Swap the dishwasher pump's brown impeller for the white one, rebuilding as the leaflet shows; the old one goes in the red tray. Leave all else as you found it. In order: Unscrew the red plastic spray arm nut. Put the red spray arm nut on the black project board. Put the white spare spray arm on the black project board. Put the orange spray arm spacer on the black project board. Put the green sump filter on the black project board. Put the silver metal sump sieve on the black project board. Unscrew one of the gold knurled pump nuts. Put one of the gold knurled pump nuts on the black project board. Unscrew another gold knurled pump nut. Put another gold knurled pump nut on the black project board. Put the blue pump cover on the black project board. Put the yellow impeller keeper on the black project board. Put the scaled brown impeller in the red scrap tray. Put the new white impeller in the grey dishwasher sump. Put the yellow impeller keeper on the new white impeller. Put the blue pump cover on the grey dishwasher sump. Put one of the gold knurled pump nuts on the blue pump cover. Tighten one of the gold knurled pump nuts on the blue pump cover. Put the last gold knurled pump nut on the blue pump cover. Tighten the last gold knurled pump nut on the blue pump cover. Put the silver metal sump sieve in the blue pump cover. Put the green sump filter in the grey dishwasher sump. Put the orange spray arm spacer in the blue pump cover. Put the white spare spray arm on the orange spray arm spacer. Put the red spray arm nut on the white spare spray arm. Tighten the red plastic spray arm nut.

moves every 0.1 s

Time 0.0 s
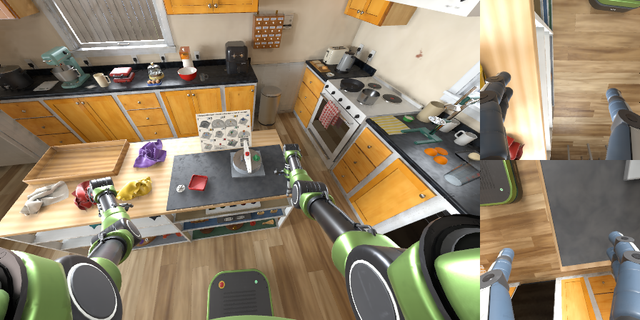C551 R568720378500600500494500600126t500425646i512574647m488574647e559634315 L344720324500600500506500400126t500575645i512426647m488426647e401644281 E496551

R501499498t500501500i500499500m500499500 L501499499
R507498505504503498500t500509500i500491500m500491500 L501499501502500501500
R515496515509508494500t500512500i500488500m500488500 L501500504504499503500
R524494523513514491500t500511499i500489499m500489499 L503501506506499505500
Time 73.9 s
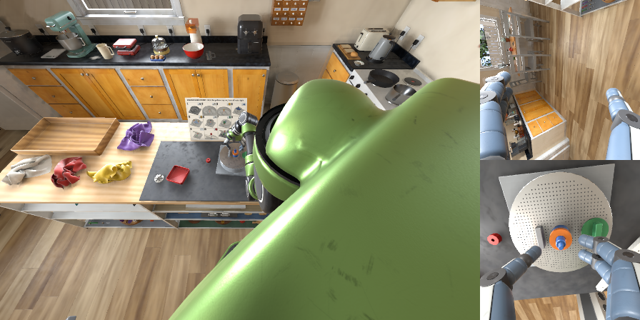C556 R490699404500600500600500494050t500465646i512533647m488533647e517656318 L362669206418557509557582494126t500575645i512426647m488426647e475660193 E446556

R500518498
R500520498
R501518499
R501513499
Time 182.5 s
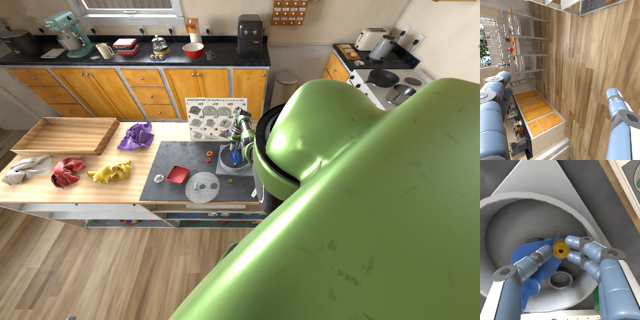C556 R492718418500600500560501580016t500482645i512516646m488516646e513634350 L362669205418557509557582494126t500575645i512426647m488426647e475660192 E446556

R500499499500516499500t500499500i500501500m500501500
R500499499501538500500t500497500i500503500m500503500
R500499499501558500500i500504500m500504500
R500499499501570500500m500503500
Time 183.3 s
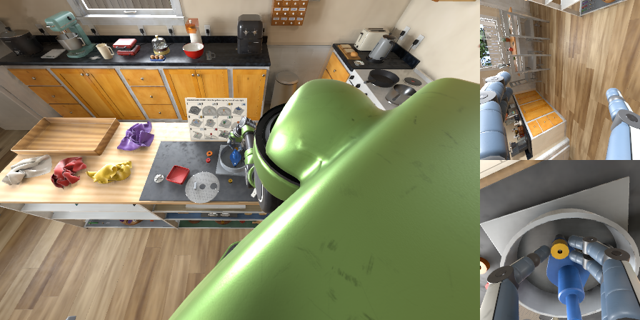C556 R492718418501600499594498465025t500478644i512520646m488520646e516651329 L362669206418557509557582494126t500575645i512426647m488426647e474660193 E446556

R499499499502563501500t500500501
R499498500502540501500t500499501i500501500
Rm500501500
hold
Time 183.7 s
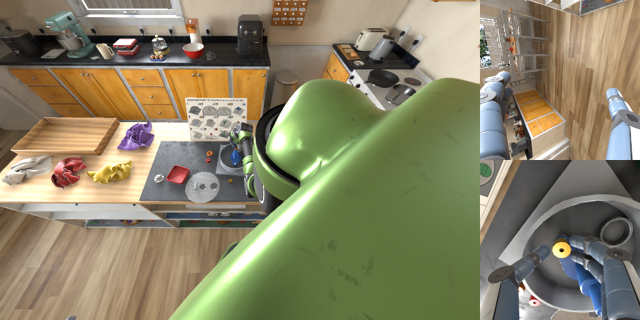C556 R491718419500600500569500427026t500477645i512521646m488521646e516655321 L362669206418557509557582494126t500575645i512426647m488426647e475660193 E446556

hold
hold
Rt500504500i500496500m500497500
R500499498500498500500t500505500i500495500m500496500
R500499498500496500500
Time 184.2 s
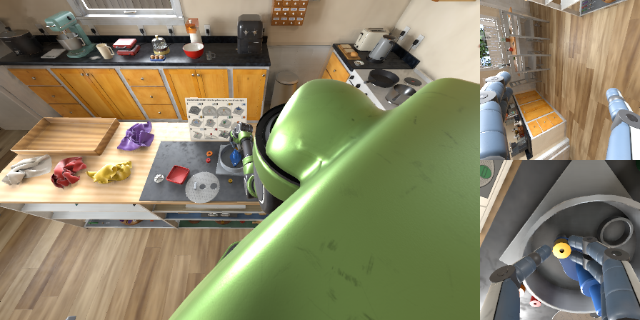C556 R491718419500600500569500428021t500480645i512519646m488519646e516655320 L362669206418557509557582494126t500575645i512426647m488426647e475660193 E446556

R501499499500495500500t500505500i500495500m500496500
R501499499500495500500i500501500m500496500
R501499499500492500500t500499500i500501500
R500500498500474500500t500503499i500497499m500499500
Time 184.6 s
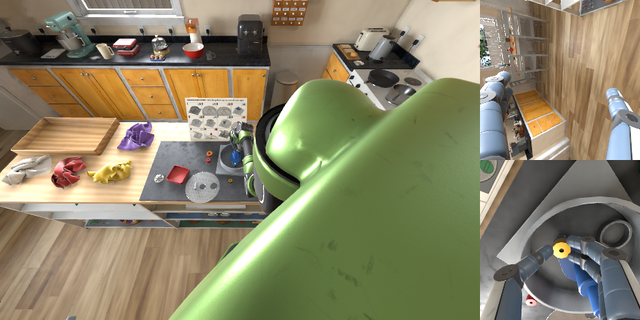C556 R491718419500600500573500432018t500482646i512518647m488517647e516655321 L362669206418557509557582494126t500575645i512426647m488426647e475660193 E446556

R500500498500453500500t500507497i500493498m500497498
R500499498500437500500i500494499m500498499
R500499499500429501500i500496499m500497499
R501499498500427501500t500508497i500495498m500496499
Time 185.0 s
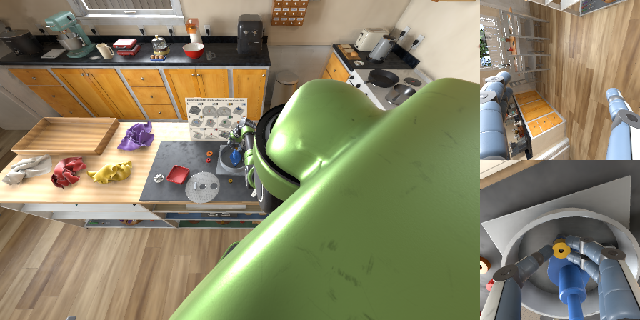C556 R491718418501600500599499485016t500483645i512516647m488516646e516650330 L362669206418557509557582494126t500575645i512426647m488426647e475660193 E446556

R501498498500426501500t500509497i500494498
R501498498499426501500m500495498
R501498498499429501500
R501498498499449501500
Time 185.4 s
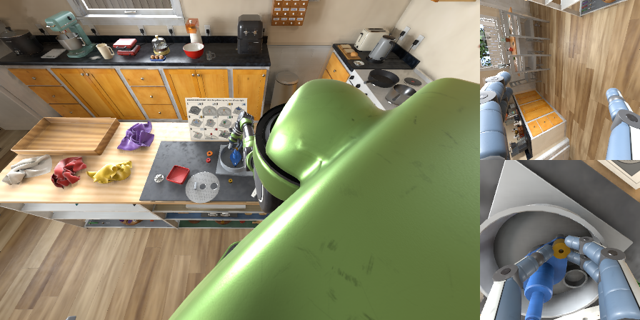C556 R492718418500600501578499563015t500483645i512515646m488516646e514639346 L362669206418557509557582494126t500575645i512426647m488426647e475660193 E446556

R501498498499471500500
hold
hold
hold
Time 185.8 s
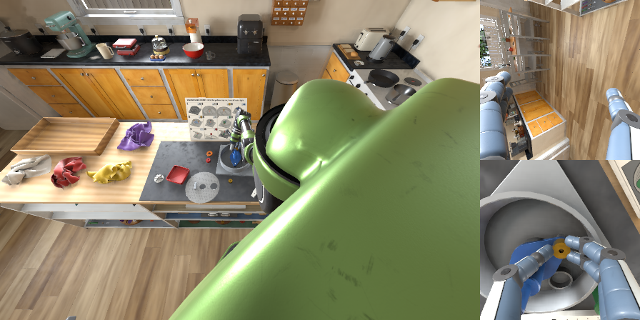C556 R492718418500600500560500580015t500483645i512515646m488516646e513634350 L362669205418557509557582494126t500575645i512426647m488426647e475660192 E446556

hold
R501498499500502500500t500505498i500497499m500498499
R500498499500508500500t500499500i500499500m500499500
R500499500500528500500t500498500i500501500m500501500
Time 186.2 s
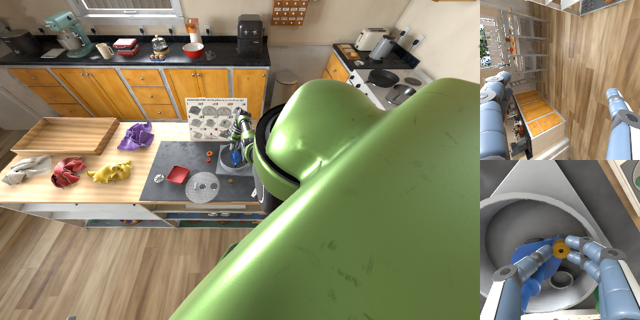C556 R492718418500600500562500579016t500482645i512516646m488516646e513635350 L362669205418557509557582494126t500575645i512426647m488426647e475660192 E446556

R500499500500549500500t500498500i500503500m500503500
R500499499500565500500t500497500i500505500m500504500
R500498499501572500500i500504500m500503500
R500498499501575501500m500501500
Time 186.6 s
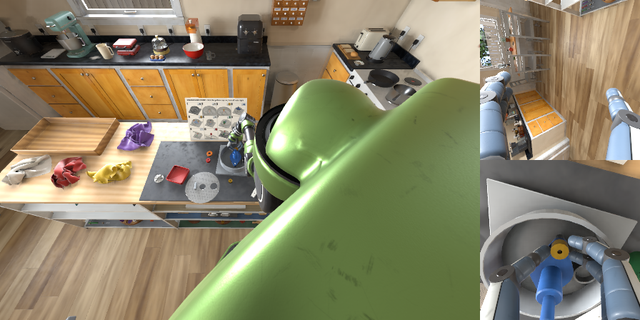C556 R492718418501600500598499518024t500478645i512520646m488520646e516644339 L362669206418557509557582494126t500575645i512426647m488426647e475660193 E446556

R499499499501575501500i500502500
R499499498501576501500t500499500m500501500
R499499499501571501500
R499498499502552501500i500501500m500502501
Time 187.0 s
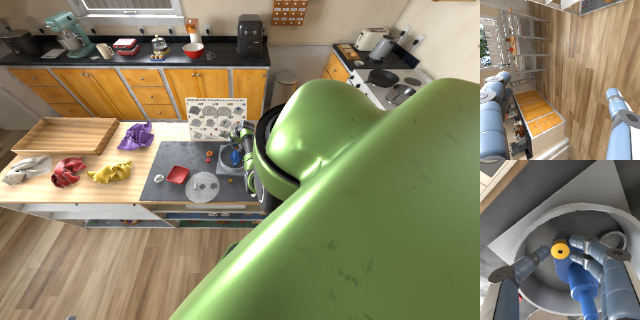C556 R492718418500600499579499439026t500478645i512521646m488520646e516653324 L362669206418557509557582494126t500575645i512426647m488426647e475660193 E446556

R499498500
hold
hold
hold
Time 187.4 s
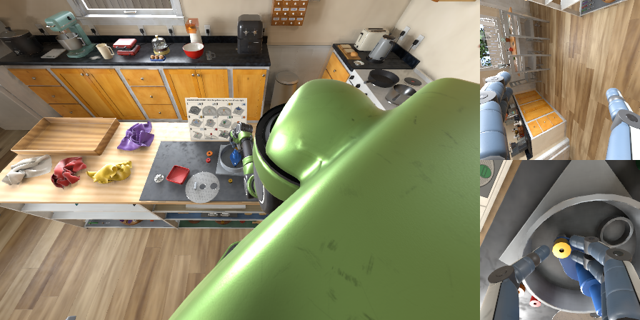C556 R491718419500600500569500427027t500477645i512522647m488522647e516655320 L362669206418557509557582494126t500575645i512426647m488426647e475660193 E446556

hold
R501499499500499500500t500505500i500495500m500495500
R501499499500498500500
R501499499500497500500t500505500i500495500m500495500
R500499499500495500500t500505500i500495500m500495500
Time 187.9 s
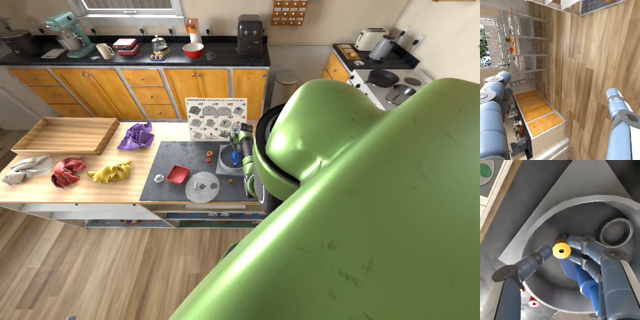C556 R491718419500600500570500428019t500482645i512518647m488518647e516655321 L362669206418557509557582494126t500575645i512426647m488426647e475660193 E446556

R500499499500495500500t500502499i500499499m500498499
R500499499500492500500t500505498i500496498m500495498
R500499498500474500500t500508496i500494497m500493497
R501499498500453500500
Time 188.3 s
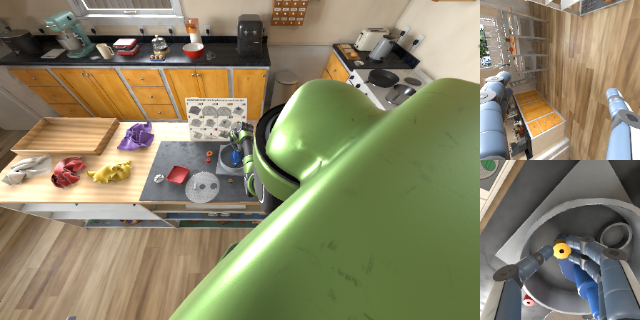C556 R491718419500600500577500437016t500483645i512516646m488516646e516654322 L362669206418557509557582494126t500575645i512426647m488426647e475660193 E446556

R500499498500437500500t500508497i500494499m500493498
R500498498500429501500t500509497
R500498498500427501500i500495499
R501498498499426501500
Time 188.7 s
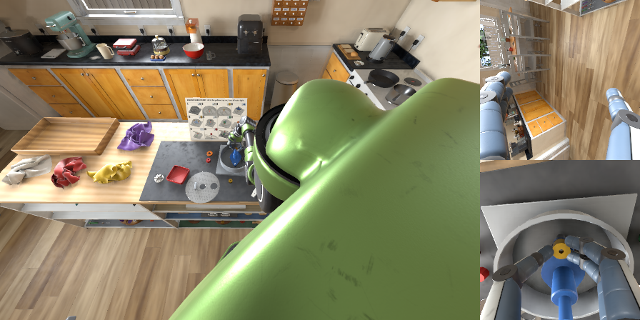C556 R491718418501600500600499495015t500483645i512515646m488516646e516648334 L362669206418557509557582494126t500575645i512426647m488426647e475660193 E446556

R501498498499426501500
R501498498499429501500
R501498498499449501500
R501498498499471500500
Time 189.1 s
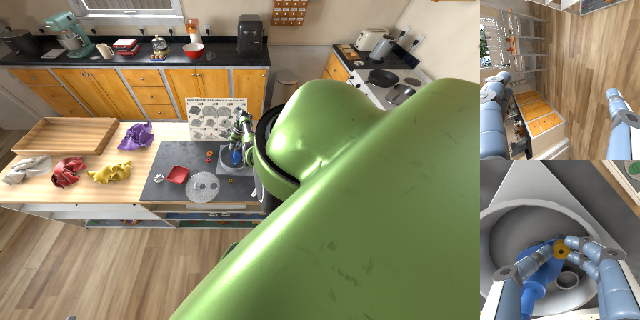C556 R491718418500600501572499569015t500483645i512515646m488515646e513636349 L362669206418557509557582494126t500575645i512426647m488426647e475660193 E446556

hold
hold
hold
hold
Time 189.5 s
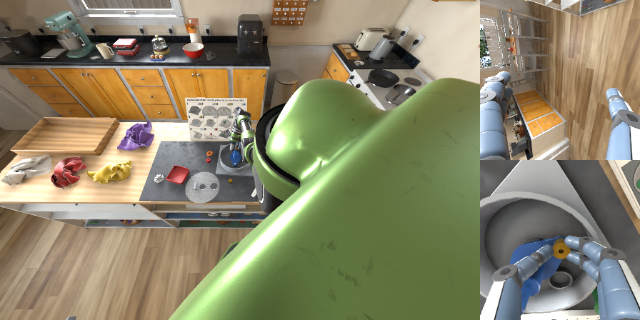C556 R491718418500600500560500580015t500483645i512515646m488516646e513634350 L362669206418557509557582494126t500575645i512426647m488426647e475660192 E446556

R501498499500502500500t500504499i500498499m500497499
R501498499500508500500t500499500i500499500m500499500
R501499499500527500500t500499500i500501500m500501500
R500499499500549500500t500498500i500503500m500503500
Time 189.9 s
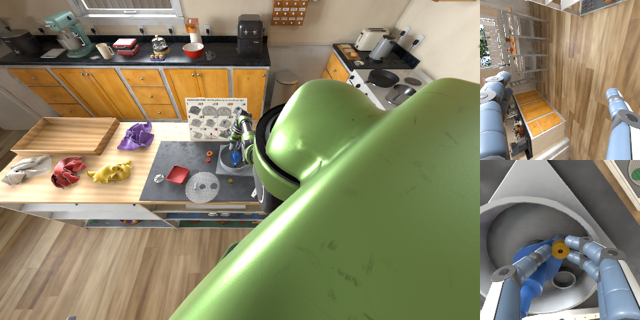C556 R492718418500600500572500570018t500481645i512516646m488516647e513636349 L362669205418557509557582494126t500575645i512426647m488426647e475660192 E446556

R500499499500565500500t500497500i500505500m500504500
R500499499500572501500m500504500
R500499499501575501500t500499499
R499499499501575501500m500502500
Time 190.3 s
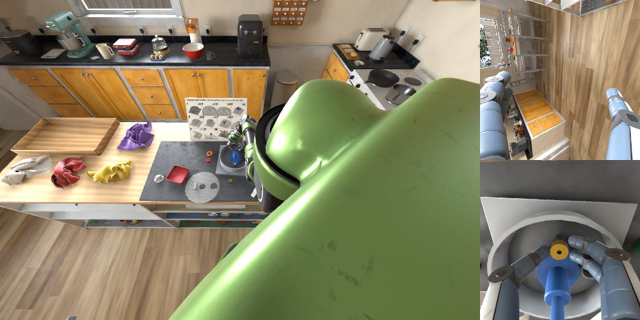C556 R492718418501600499600499496025t500478645i512520646m488520647e516647335 L362669206418557509557582494126t500575645i512426647m488426647e474660193 E446556

R499498499501576501500i500501500
R499498499501571501500i500501500
R499498499502551501500t500500501i500501500m500501500
R499498500502528500500t500499501i500501500
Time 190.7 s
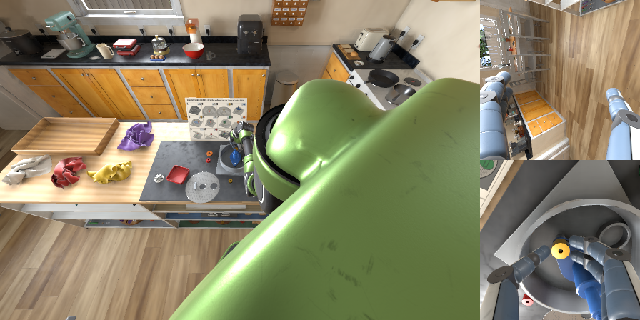C556 R492718419500600499572500431026t500478645i512521646m488521647e516654322 L362669206418557509557582494126t500575645i512426647m488426647e475660193 E446556

hold
hold
hold
hold
Rt500505500i500496500m500495500
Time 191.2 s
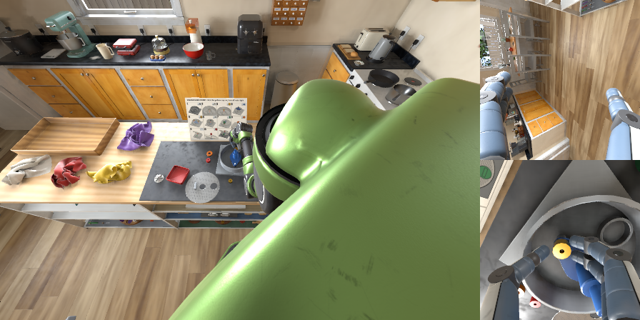C556 R491718419500600500569500427027t500477645i512521646m488522647e516655320 L362669206418557509557582494126t500575645i512426647m488426647e475660193 E446556

R500499498500498500500
R500499498500496500500t500505500i500496500m500495500
R500499499500495500500t500505500i500496500m500495500
R501499499500495500500t500501500i500500501m500499500
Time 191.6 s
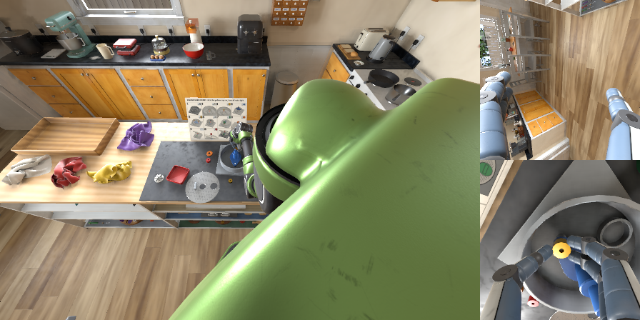C556 R491718419500600500570500429018t500482646i512518646m488517647e516655321 L362669206418557509557582494126t500575645i512426647m488426647e475660193 E446556

R501499499500492500500t500503498i500498499m500497498
R501500498500474500500t500507497i500495498m500494498
R500500498500453500500t500506497i500496498m500495498
R500499498500437500500t500506498
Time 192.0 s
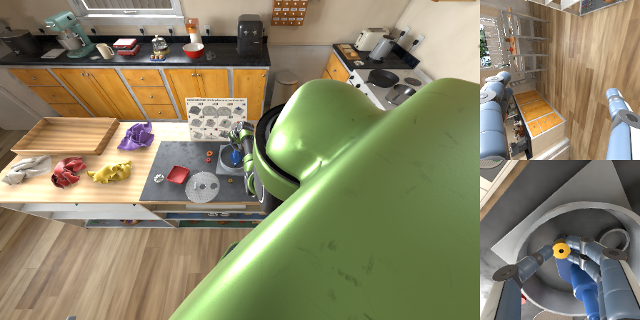C556 R492718418501600500586499449016t500483645i512516646m488516646e516653324 L362669206418557509557582494126t500575645i512426647m488426647e475660193 E446556

R500499498500429501500t500507498i500497499m500495499
R501498498499427501500t500508497i500496499m500495498
R501498498499426501500t500509497i500495499m500494498
R501498498499426501500
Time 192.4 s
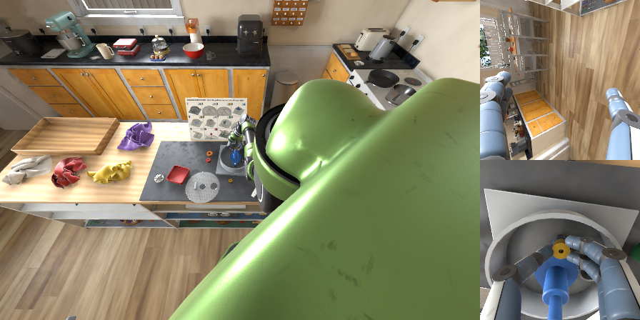C556 R491718418501600501597499526015t500483645i512516646m488515646e516645338 L362669206418557509557582494126t500575645i512426647m488426647e475660193 E446556

R501498498499429501500i500496499
R501498498499448501500
hold
R500498498499489500500
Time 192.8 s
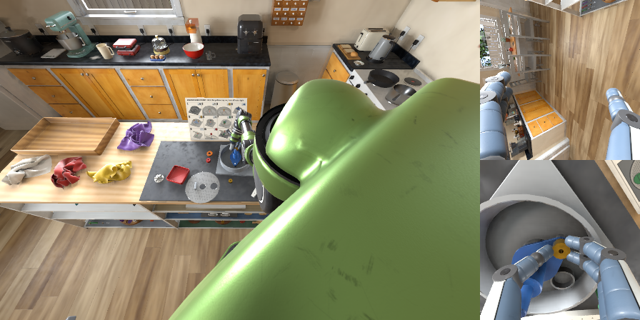C556 R492718418500600501562500578015t500483645i512515646m488515646e513635349 L362669206418557509557582494126t500575645i512426647m488426647e475660193 E446556

hold
hold
hold
hold
R501499499500502500500t500507498i500497499m500495499
